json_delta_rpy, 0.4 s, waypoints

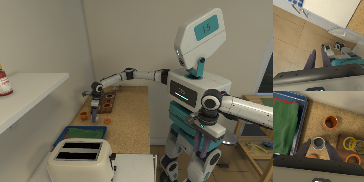R 567 -443 37, 18 -9 -98, -45 -90 0, 67. L 289 269 198, 0 0 -100, -1 -100 0, 24. Base. Camera 741 542 729, -43 -78 -45, -87 49 -3

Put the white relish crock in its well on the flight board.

{"right": {"position": {"x": -0.6, "y": -0.7, "z": -0.1}, "grip": 0.50}, "left": {"position": {"x": 0.1, "y": 0.1, "z": -0.2}}}
